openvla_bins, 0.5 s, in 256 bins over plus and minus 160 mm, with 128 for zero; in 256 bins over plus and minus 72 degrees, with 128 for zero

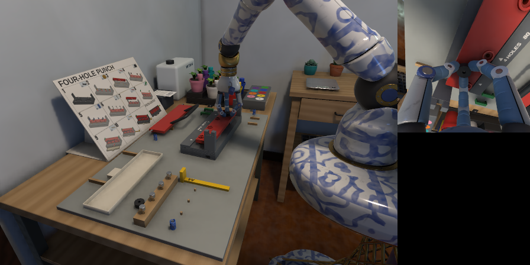R 115 -79 973, 3 90 44, -87 -19 45, 19, tips 0 -17 146, 15 9 146, -16 9 146. Base. Camera 453, -3 -89 -45

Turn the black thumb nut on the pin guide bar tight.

128 128 128 131 217 172 8 128 128 128 128 128 128 128 128 128 128 128 128
